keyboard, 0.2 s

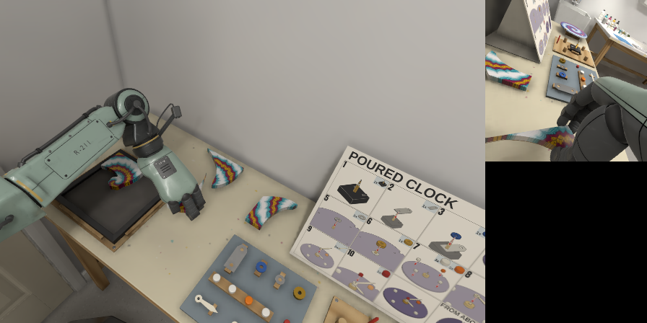R -67 597 411, 13 99 8, 64 -2 -77, 31, tips 20 30 149, 31 80 150, 8 81 150, -14 50 69. Base. Camera 666, 8 73 68, 99 -12 0

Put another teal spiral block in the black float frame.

> a13 w21 q13 x15
